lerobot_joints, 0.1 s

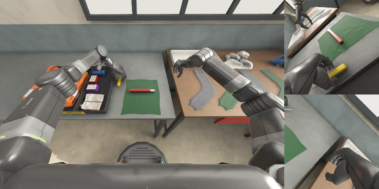R joints 64 45 -59 87 55 -64 24, 602 -247 92, 0 0 -100, 97 22 0, 36, tips 15 21 124, 21 72 125, 4 72 125, -13 73 122, -28 75 110. L joints 78 21 -80 37 108 -77 -83, 604 178 31, 1 12 -99, 5 99 12, 33, tips 15 -22 125, 21 -70 125, 4 -71 125, -13 -71 122, -28 -74 109. Torso joints 280. Base. Head 0 52. Camera 93 -1 560, 57 0 -82, 0 -100 0
{"right_j1.pos": 64.3, "right_j2.pos": 44.9, "right_j3.pos": -59.0, "right_j4.pos": 86.9, "right_j5.pos": 54.9, "right_j6.pos": -63.8, "right_j7.pos": 24.4, "right_grip.pos": 37, "right_thumb_x.pos": 14.9, "right_thumb_y.pos": 21.3, "right_thumb_z.pos": 124.3, "right_index_x.pos": 20.8, "right_index_y.pos": 72.1, "right_index_z.pos": 125.2, "right_middle_x.pos": 4.1, "right_middle_y.pos": 71.9, "right_middle_z.pos": 124.8, "right_ring_x.pos": -13.0, "right_ring_y.pos": 72.9, "right_ring_z.pos": 121.9, "right_little_x.pos": -28.1, "right_little_y.pos": 74.9, "right_little_z.pos": 109.7, "left_j1.pos": 78.4, "left_j2.pos": 20.9, "left_j3.pos": -79.9, "left_j4.pos": 37.4, "left_j5.pos": 107.9, "left_j6.pos": -76.7, "left_j7.pos": -82.7, "left_grip.pos": 35, "left_thumb_x.pos": 15.0, "left_thumb_y.pos": -22.5, "left_thumb_z.pos": 124.7, "left_index_x.pos": 21.0, "left_index_y.pos": -70.4, "left_index_z.pos": 125.4, "left_middle_x.pos": 4.1, "left_middle_y.pos": -71.0, "left_middle_z.pos": 125.1, "left_ring_x.pos": -12.8, "left_ring_y.pos": -71.2, "left_ring_z.pos": 122.0, "left_little_x.pos": -28.0, "left_little_y.pos": -73.9, "left_little_z.pos": 109.4, "t1.pos": 280.2, "forward.pos": 0.0, "left.pos": 0.0, "turn_left.pos": 0.0, "pan.pos": 0.1, "tilt.pos": 52.0}

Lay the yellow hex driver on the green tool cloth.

{"right_j1.pos": 64.3, "right_j2.pos": 44.9, "right_j3.pos": -59.0, "right_j4.pos": 86.9, "right_j5.pos": 54.9, "right_j6.pos": -63.8, "right_j7.pos": 24.4, "right_grip.pos": 37, "right_thumb_x.pos": 14.8, "right_thumb_y.pos": 21.6, "right_thumb_z.pos": 124.3, "right_index_x.pos": 20.0, "right_index_y.pos": 72.5, "right_index_z.pos": 125.1, "right_middle_x.pos": 4.1, "right_middle_y.pos": 71.9, "right_middle_z.pos": 124.9, "right_ring_x.pos": -12.9, "right_ring_y.pos": 72.9, "right_ring_z.pos": 122.0, "right_little_x.pos": -28.1, "right_little_y.pos": 75.1, "right_little_z.pos": 109.7, "left_j1.pos": 77.8, "left_j2.pos": 20.6, "left_j3.pos": -79.4, "left_j4.pos": 36.4, "left_j5.pos": 108.1, "left_j6.pos": -76.6, "left_j7.pos": -83.7, "left_grip.pos": 34, "left_thumb_x.pos": 14.6, "left_thumb_y.pos": -22.7, "left_thumb_z.pos": 123.9, "left_index_x.pos": 20.9, "left_index_y.pos": -70.4, "left_index_z.pos": 125.1, "left_middle_x.pos": 4.1, "left_middle_y.pos": -70.9, "left_middle_z.pos": 125.1, "left_ring_x.pos": -12.9, "left_ring_y.pos": -71.5, "left_ring_z.pos": 122.1, "left_little_x.pos": -28.0, "left_little_y.pos": -73.5, "left_little_z.pos": 109.4, "t1.pos": 280.2, "forward.pos": 0.0, "left.pos": 0.0, "turn_left.pos": 0.0, "pan.pos": 0.1, "tilt.pos": 52.0}
